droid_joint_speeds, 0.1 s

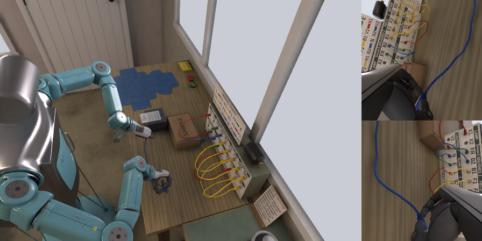R joints 72 36 -86 110 25 -85 37, 519 -175 832, 12 -52 -85, 88 46 -15, 2, tips 17 34 106, 19 58 108, 7 45 63. L joints 88 37 -109 118 22 -76 65, 500 154 834, 21 37 -90, -89 45 -2, 2, tips 18 -34 106, 18 -58 107, 6 -44 63. Torso joints 270. Base. Camera 419 -639 1800, 22 65 -73, 96 -29 3

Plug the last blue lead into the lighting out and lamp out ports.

[0.26, -0.32, 0.00, -0.25, 0.42, 0.01, -0.68, 1.00, 0.000, 0.000, 0.000, 0.000, 0.000, 0.000, 0.000, 0.000, 0.000, 0.23, 0.30, -0.05, 0.22, 0.12, 0.55, -0.60, 1.00, 0.000, 0.000, 0.000, 0.000, 0.000, 0.000, 0.000, 0.000, 0.000, 0.000, 0.000, 0.000, 0.00]
